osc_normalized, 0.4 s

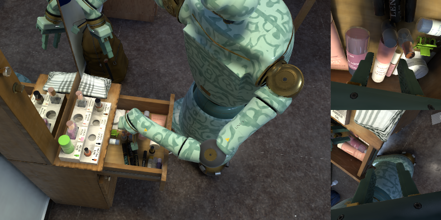R 408 -346 256, 1 41 -91, -7 -91 -41, 36. L 483 -96 61, -16 -32 -93, 68 -72 12, 42. Base. Camera 801 358 1133, -39 -35 -85, -75 65 8

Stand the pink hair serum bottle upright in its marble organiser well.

[0.000, 0.000, 0.000, 0.000, 0.000, 0.000, 0.34, -0.029, -0.057, -0.168, 0.007, 0.001, -0.006, 0.24, 0.000, 0.000, 0.000]
